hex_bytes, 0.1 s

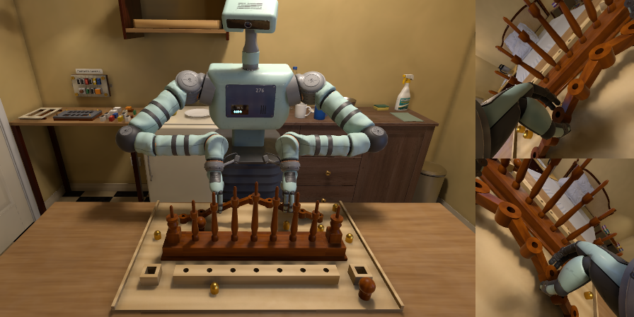R -59 540 787, -1 100 -1, 3 -1 -100, 33, tips 13 16 105, 20 62 106, 5 62 106. L 165 540 792, 0 100 0, -3 0 100, 36, tips 13 -15 104, 20 -63 105, 6 -64 105. Base. Camera 611, 0 42 91, 100 -1 0

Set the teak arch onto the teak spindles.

8057FD80B800800800B6D8018158018007DD8008007E1800801803805800800800A648017EA801800817800800819800800800800
